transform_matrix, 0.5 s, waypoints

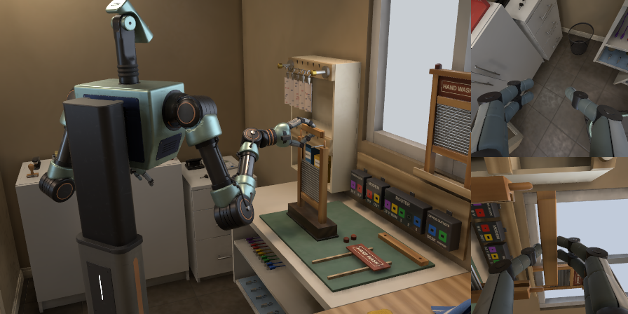R 502 -435 391, 76 -65 4, -3 2 100, 18, tips 0 -18 145, 12 17 146, -12 17 146. L 419 307 113, 60 14 -79, -19 -93 -31, 49, tips 0 33 145, 12 -33 146, -12 -33 146. Base. Camera -1019 -1014 803, 82 49 -30, 50 -87 -3
right matrix: 0.646 -0.029 0.763 0.502 0.763 0.024 -0.646 -0.435 0.001 0.999 0.038 0.391; gripper: 0.018; thumb: 0.000 -0.018 0.145; index: 0.012 0.017 0.146; middle: -0.012 0.017 0.146
left matrix: 0.781 -0.190 0.595 0.419 -0.334 -0.932 0.140 0.307 0.528 -0.308 -0.791 0.113; gripper: 0.049; thumb: 0.000 0.033 0.145; index: 0.012 -0.033 0.146; middle: -0.012 -0.033 0.146
base: 0.000 0.000 0.000

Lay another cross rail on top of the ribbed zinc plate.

right matrix: 0.646 -0.047 0.762 0.500 0.763 0.000 -0.647 -0.435 0.030 0.999 0.036 0.366; gripper: 0.003; thumb: 0.000 0.007 0.133; index: 0.012 -0.003 0.138; middle: -0.012 -0.003 0.137
left matrix: 0.780 -0.190 0.596 0.419 -0.334 -0.932 0.140 0.307 0.529 -0.308 -0.791 0.113; thumb: 0.000 0.034 0.145
